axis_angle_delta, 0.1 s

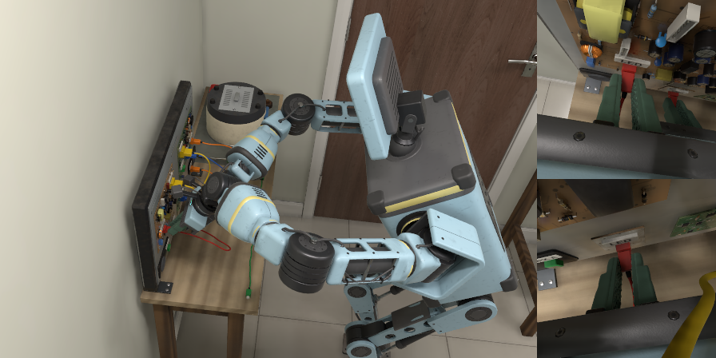R 698 51 95, 61 1 -79, 0 -100 -1, 13. L 697 156 197, 63 -1 -78, 0 -100 1, 13. Base. Camera 446 1060 1248, 2 -73 -68, -99 -9 7

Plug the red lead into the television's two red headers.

right position: -0.2 -0.1 0.0; gripper: 2.4
left position: -0.2 0.0 0.0; rotation: -0.59 0.80 0.02 0.5; gripper: 2.4
base: 0.0 0.0 0.0
